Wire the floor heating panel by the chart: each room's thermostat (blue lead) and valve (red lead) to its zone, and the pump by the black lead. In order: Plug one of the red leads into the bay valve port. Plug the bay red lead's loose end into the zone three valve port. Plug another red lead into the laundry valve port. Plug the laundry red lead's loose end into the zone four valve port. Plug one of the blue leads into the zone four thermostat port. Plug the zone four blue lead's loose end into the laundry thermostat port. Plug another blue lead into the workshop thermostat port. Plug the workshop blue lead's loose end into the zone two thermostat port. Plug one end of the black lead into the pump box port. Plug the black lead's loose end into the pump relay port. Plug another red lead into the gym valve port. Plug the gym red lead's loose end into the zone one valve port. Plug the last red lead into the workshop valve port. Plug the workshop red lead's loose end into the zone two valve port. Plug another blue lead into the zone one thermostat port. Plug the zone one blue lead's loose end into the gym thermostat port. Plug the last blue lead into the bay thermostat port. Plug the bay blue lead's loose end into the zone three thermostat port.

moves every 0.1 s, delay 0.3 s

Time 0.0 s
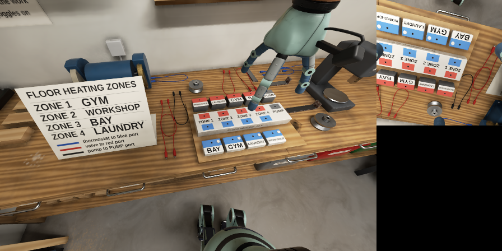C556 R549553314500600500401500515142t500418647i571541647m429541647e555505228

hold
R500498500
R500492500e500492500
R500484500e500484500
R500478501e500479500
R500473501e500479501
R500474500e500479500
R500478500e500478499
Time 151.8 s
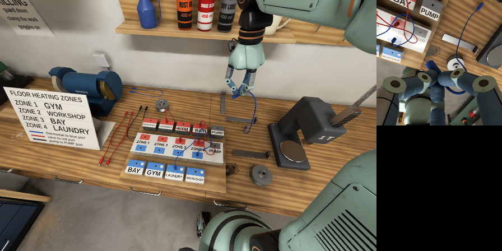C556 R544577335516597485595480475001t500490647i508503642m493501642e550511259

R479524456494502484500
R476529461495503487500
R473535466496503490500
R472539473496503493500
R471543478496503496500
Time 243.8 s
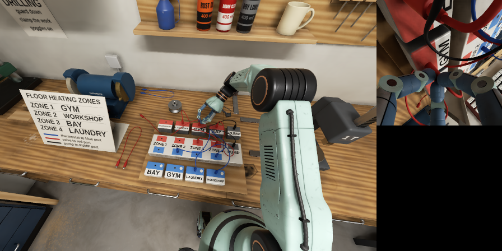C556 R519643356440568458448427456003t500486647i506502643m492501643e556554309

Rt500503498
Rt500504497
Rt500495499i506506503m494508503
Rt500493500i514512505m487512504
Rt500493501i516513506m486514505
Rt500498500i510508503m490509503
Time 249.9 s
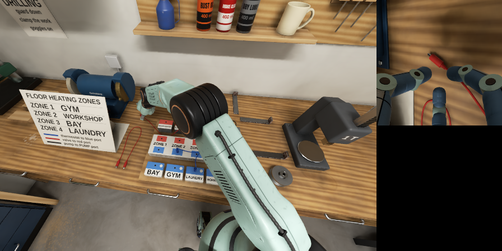C556 R434653379459585533565553446023t500480646i517510647m483510646e507557297

R497516502
R499511501
R500507500
R500505500
R500505500i501502500
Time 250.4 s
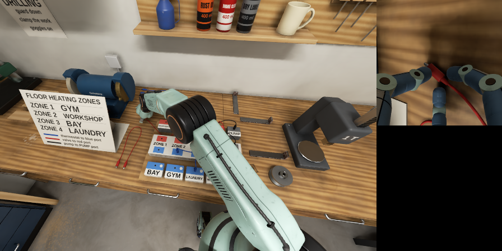C556 R430663382459585534566553447023t500480646i517510647m483510646e503569300

Rm500502501
Ri501504501m499503502
Rm499504502
Ri491497500m509497500
Ri485493493m517493490
Ri486494493m516494491
Ri490496494m511495492
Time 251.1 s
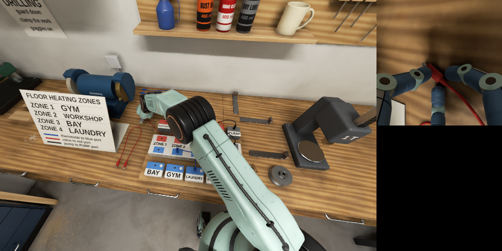C555 R430664382459585534566553447021t500480646i517508646m484507646e502570301

Ri492499497m508498495
hold
Ri493500497
Rm507499497
hold
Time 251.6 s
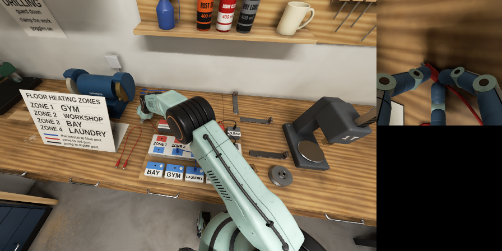C556 R430665382459585534566553447009t500479647i509503643m493503642e502570301

hold
R500495501
R500488501
R500480500m508498495
R500478499
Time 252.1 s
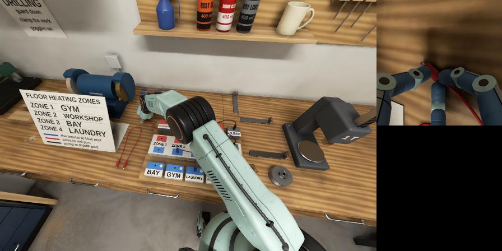C556 R430664382459585534566553447009t500480647i509503643m493503642e502570301

R500485500
hold
hold
R500500500
Rt500506500i489496495m510495495
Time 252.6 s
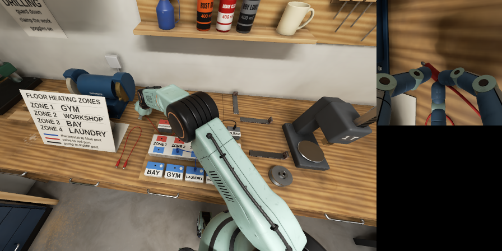C555 R430656382459585534566553447008t500480647i509503643m493503642e503565299

Ri484493489m515493488
Rt500506500
Rt500508499i485496490
Rt500510498i485498491
Rt500513497
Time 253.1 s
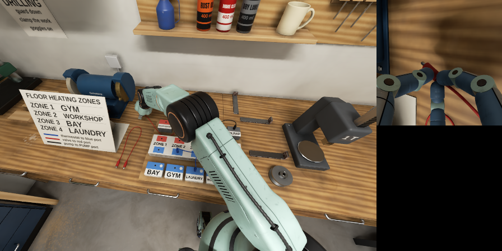C556 R430656382459585534566553447005t500483647i508500642m493501641e504565299

Rt500513495i486497491
hold
hold
hold
hold
